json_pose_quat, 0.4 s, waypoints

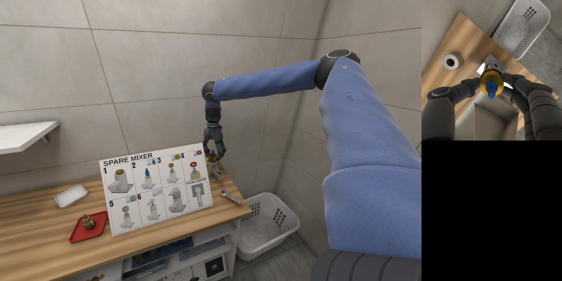R 751 -405 133, 0 0 -100, -90 -43 0, 37, tips 0 -32 176, 15 28 177, -15 29 177. Base. Camera 136 -51 615, 77 -43 -48, -49 -87 0
{"arm": {"position": [0.751, -0.405, 0.133], "rotation": [0.001, 0.844, -0.536, 0.003], "gripper": 0.037, "thumb": [0.000, -0.032, 0.176], "index": [0.015, 0.028, 0.177], "middle": [-0.015, 0.029, 0.177]}, "base": [0.000, 0.000, 0.000]}

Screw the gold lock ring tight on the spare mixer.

{"arm": {"position": [0.751, -0.406, 0.133], "rotation": [-0.005, 0.574, -0.819, 0.003], "gripper": 0.022, "thumb": [0.000, -0.004, 0.166], "index": [0.015, 0.009, 0.171], "middle": [-0.015, 0.009, 0.171]}}
